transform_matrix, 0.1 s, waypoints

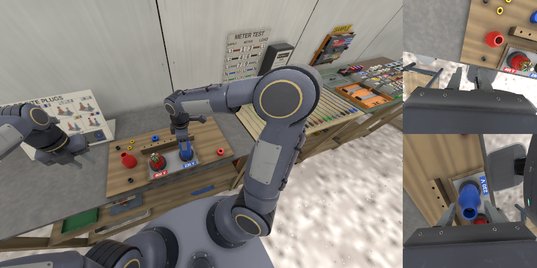R 408 -71 168, 0 0 -100, -98 21 0, 63. L 391 295 230, 0 0 -100, 14 -99 0, 35. Base. Camera 43 -25 678, 58 -21 -78, -34 -94 0
right matrix: -0.205 -0.979 0.002 0.408 -0.979 0.205 0.002 -0.071 -0.002 -0.002 -1.000 0.168; gripper: 0.063
left matrix: 0.990 0.144 0.004 0.391 0.144 -0.990 0.001 0.295 0.004 -0.001 -1.000 0.230; gripper: 0.035
base: 0.000 0.000 0.000

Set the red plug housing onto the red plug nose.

right matrix: -0.197 -0.980 0.003 0.407 -0.980 0.197 -0.004 -0.072 0.003 -0.003 -1.000 0.200
left matrix: 0.941 0.338 0.002 0.424 0.338 -0.941 0.001 0.262 0.003 -0.001 -1.000 0.202; gripper: 0.074
base: 0.000 0.000 -0.001
